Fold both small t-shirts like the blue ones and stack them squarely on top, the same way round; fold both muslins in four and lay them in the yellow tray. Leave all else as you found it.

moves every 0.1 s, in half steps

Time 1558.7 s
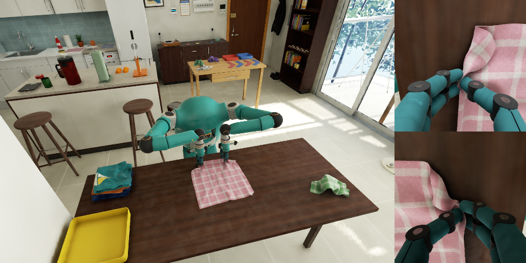C536 R495729489500600500480500598000t500495646i512507647m488506647e425668464 L534729497500600499521499402000t500508646i512495647m488494648e609662505

R498498504t500487499i500509499m500510499 L500498504t500510499i500488499m500489499
R500496504t500486500i500510500m500511500 L500494504t500511500i500487500m500488499
R500480504i500509501 L501480503
R501464503t500496500i500504500m500504500 L499466502i500495500m500496500
R500458500i500501500e499470506 L499458502t500501500i500499500
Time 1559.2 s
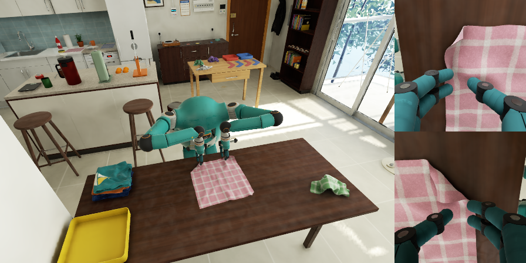C536 R494724490500600500480500598018t500481645i512517646m488517647e424665464 L534724498500600499521499402019t500518645i512483647m488483646e609660506

R499460497500498500500e494472506 L501460498
R491472484500488500500e480484507 L514472487502510501500
R483484468500476500500 L526484478502520501500
R481488460500472500500 L529488473500522500500
R480492462502472501500 L531492473501522498500
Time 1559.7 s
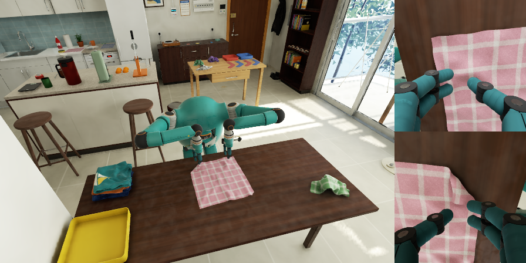C536 R491718483500600500463500593018t500482645i512517646m488517646e419662466 L540718493500600500507500400018t500518645i512483647m488483646e612657510

R478492461500470500500 L531492473500524500500
R478492461500470500500 L532490472500524500500
R479490463500472500500 L532490472500524500500
R480490466500474500500 L530492475500522500500
R487494477500482500500 L518496485
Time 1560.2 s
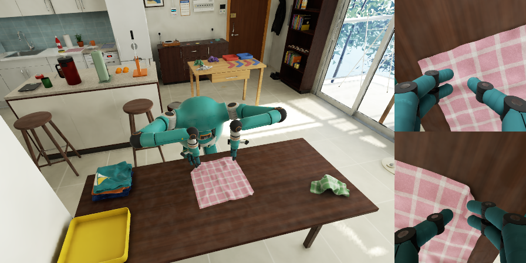C536 R486715473501600500441500581018t500482645i512517646m488517646e411663468 L548716486500600500487500401018t500518645i512483647m488483646e617659515

L506498494498504499500
hold
hold
R511512509499488502500 L507504483500486500500t500504500i500495500m500496500
R523524517500474500500 L515508465500474500500t500513500i500487500m500487500e498498499
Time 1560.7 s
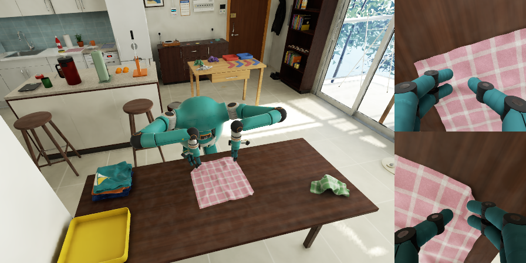C536 R487717474500600500435500576018t500482645i512517646m488517646e412664468 L549716483500600500492500400022t500520645i512481647m488481646e617659515

R529530523500470500500 L518510455500470500500t500513500i500487500m500487500
R529530523500470500500 L516508454500468500500
R527528522500468500500 L517510457500468500500
R525528521500470500500e529514489 L516510459500472500500i500498500
R517532511500482500500e516512493 L513512468500482500500
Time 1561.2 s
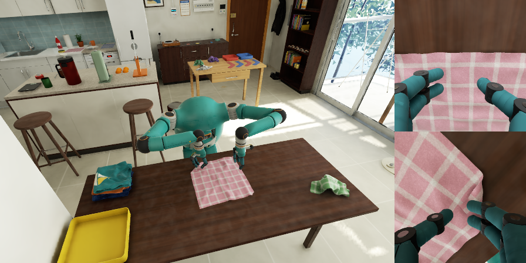C536 R494725480500600500417500555018t500482645i512517646m488517646e421668464 L553719472500600501520501402045t500532645i512469647m488469647e616660513

R507536504 L509514475
R502538501 L507512479
R499536502 L507514483
R500520500 L506508489
R500508500
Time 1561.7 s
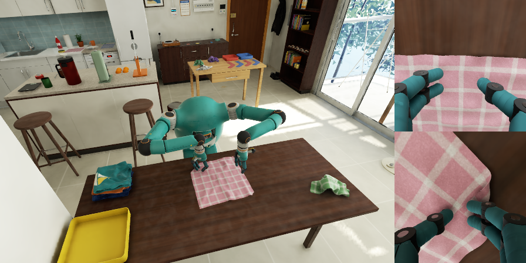C536 R494732480500600500416500555018t500482645i512517646m488517646e422672464 L555721468500600500521500402045t500532645i512469647m488469647e616662512

hold
Rt500503499i500498499m500498499
Rt500504499i500497500m500497500
R499508502t500494502i500508502m500508502
R496506503t500472503i500528503m500528503
R494506503t500464502i500537502m500541501
R493508505500500500500t500460499i500536501m500539500
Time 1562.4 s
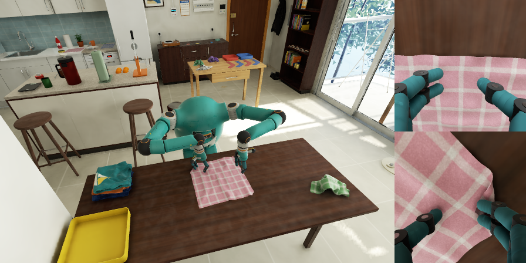C536 R494731481500600500416500555058t500461647i512535648m488538648e421672464 L555721468500600500521500402045t500532645i512469647m488469647e616662512

R491510504t500465496i500537497m500536497
R492510502t500470494i500532495m500528495
R495508502t500474494i500529494m500519495
R495506502t500484495i500512497m500499500
R495502504t500497500i500494502m500491503
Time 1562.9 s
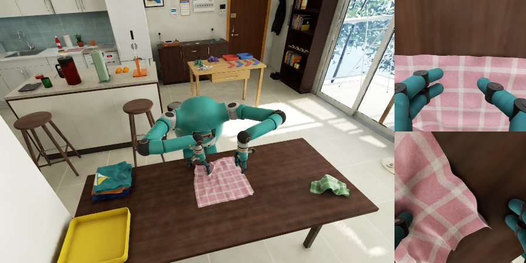C536 R492733481500600500416500555126t500426641i512571643m488568644e420673464 L555722468500600500521500402045t500532645i512469647m488469647e616662512

R494498506t500510503i500488503m500489503
R495500504t500514504i500489503m500490502
R496500503m500491502
R495502502t500508502i500495501m500491502
R494502503t500502502i500495501m500494501
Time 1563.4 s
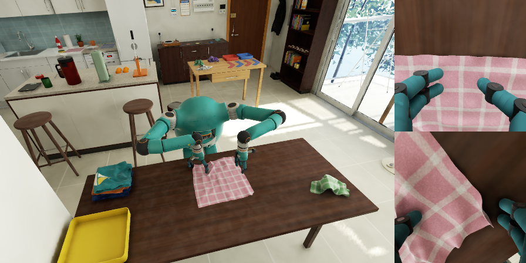C536 R491732482500600500416500555103t500439645i512559646m488559646e418673465 L555721468500600500521500402045t500532645i512469647m488469647e616662512

R494504503t500505502i500492501m500492501
R494504503t500510502i500489501m500489501
R494504503t500512502i500489501
R494506503t500508501i500492501
R494506503
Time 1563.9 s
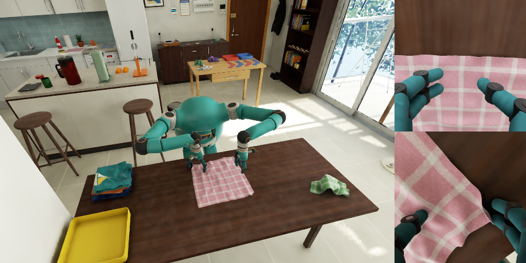C536 R489732483500600500416500555087t500446647i512550647m488550647e417672465 L555721468500600500521500402045t500532645i512469647m488469647e616662512

R494506503t500496499i500501500m500501500
R494508503t500497499i500501500m500501500
R493508505t500498499i500501500m500500499
R493506505t500501499i500500499m500499499
R493506505t500503500m500499500 L498500499
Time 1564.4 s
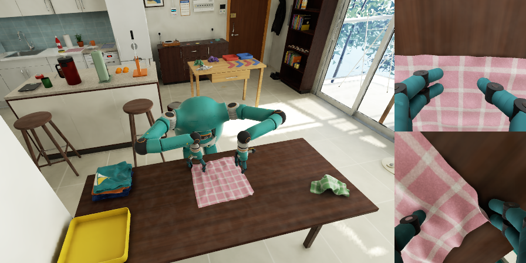C536 R488732484500600500416500555086t500444645i512546646m488548646e416672465 L555722468500600500521500402045t500532645i512469647m488469647e616662512

R491506504t500497500i500512500m500509500
R491506504t500496500i500516500
R493506505t500495500i500514500m500512500
R493506505i500511499m500512500
Rt500497500i500502500m500510500
